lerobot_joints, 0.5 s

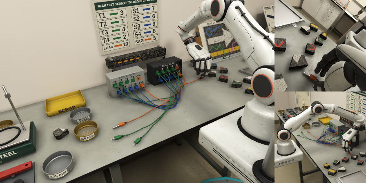R joints 14 51 65 -56 121 120, 595 -214 40, 0 -2 -100, -99 -12 0, 20, tips 21 46 177, 34 87 178, 9 87 178, -14 57 93, -30 55 84. Torso joints 468. Base. Camera -204 583 539, 80 -35 -49, -44 -89 -9
{"j1.pos": 14.4, "j2.pos": 51.3, "j3.pos": 65.3, "j4.pos": -55.6, "j5.pos": 121.4, "j6.pos": 119.7, "grip.pos": 15, "thumb_x.pos": 21.3, "thumb_y.pos": 45.7, "thumb_z.pos": 176.6, "index_x.pos": 33.6, "index_y.pos": 86.7, "index_z.pos": 178.0, "middle_x.pos": 9.4, "middle_y.pos": 87.2, "middle_z.pos": 178.0, "ring_x.pos": -14.0, "ring_y.pos": 57.1, "ring_z.pos": 93.3, "little_x.pos": -30.3, "little_y.pos": 55.1, "little_z.pos": 84.3, "t1.pos": 468.4, "forward.pos": 0.0, "left.pos": 0.0, "turn_left.pos": 0.0}

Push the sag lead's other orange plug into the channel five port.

{"j1.pos": 14.7, "j2.pos": 52.7, "j3.pos": 65.8, "j4.pos": -54.1, "j5.pos": 117.7, "j6.pos": 121.8, "grip.pos": 14, "thumb_x.pos": 21.1, "thumb_y.pos": 45.5, "thumb_z.pos": 176.7, "index_x.pos": 33.7, "index_y.pos": 87.1, "index_z.pos": 177.8, "middle_x.pos": 9.4, "middle_y.pos": 87.5, "middle_z.pos": 177.5, "ring_x.pos": -14.0, "ring_y.pos": 57.1, "ring_z.pos": 93.3, "little_x.pos": -30.0, "little_y.pos": 54.9, "little_z.pos": 84.2, "t1.pos": 468.4, "forward.pos": 0.0, "left.pos": 0.0, "turn_left.pos": 0.0}
